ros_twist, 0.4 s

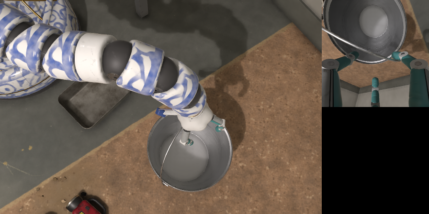R 857 -323 362, 28 -7 -96, 42 90 6, 86, tips 0 -51 147, 44 26 147, -44 25 147. Camera 778 -511 1147, -6 28 -96, 98 19 0

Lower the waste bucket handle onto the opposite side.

twist: {linear: {x: 0.048, y: -0.056, z: 0.008}, angular: {x: 0.66, y: -0.15, z: -0.02}}
gripper: {position: 0.086}
thumb: {thumb_x: 0.000, thumb_y: 0.000, thumb_z: 0.000}
index: {index_x: 0.002, index_y: 0.001, index_z: 0.000}
middle: {middle_x: 0.000, middle_y: 0.000, middle_z: 0.000}
